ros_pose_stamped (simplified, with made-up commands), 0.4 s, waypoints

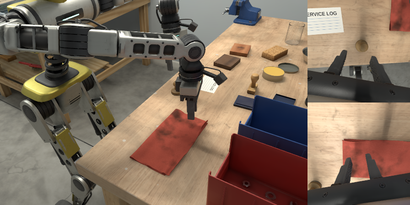R 577 3 62, 7 1 -100, 28 -96 1, 32. L 423 178 103, 23 -14 -96, -23 -97 8, 55. Camera 850 -600 569, -46 67 -58, 84 55 -3
right_pose: {position: {x: 0.5775, y: 0.0035, z: 0.0623}, orientation: {x: 0.989, y: 0.141, z: 0.034, w: 0.000}}
right_gripper: {position: 0.0323}
left_pose: {position: {x: 0.4228, y: 0.1778, z: 0.1035}, orientation: {x: 0.985, y: -0.108, z: 0.123, w: 0.055}}
left_gripper: {position: 0.0546}

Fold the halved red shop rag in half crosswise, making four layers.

right_pose: {position: {x: 0.5743, y: 0.0462, z: 0.0524}, orientation: {x: 0.997, y: -0.007, z: 0.076, w: 0.002}}
left_pose: {position: {x: 0.4171, y: 0.1824, z: 0.1014}, orientation: {x: 0.964, y: -0.214, z: 0.143, w: 0.061}}
